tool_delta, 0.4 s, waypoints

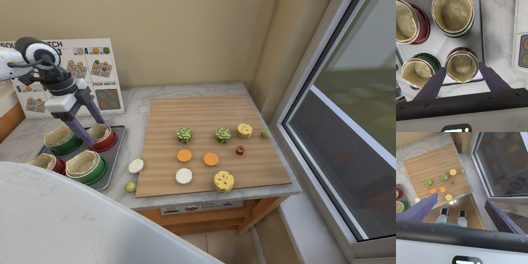R 163 -71 151, 14 94 31, 91 0 -42, 128. L -364 398 364, 0 100 0, -9 0 100, 90. Head 25 48. Camera 464, 0 74 67, 100 0 0

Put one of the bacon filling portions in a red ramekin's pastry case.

R500500500500500500500 L496500487500500500499 E499500
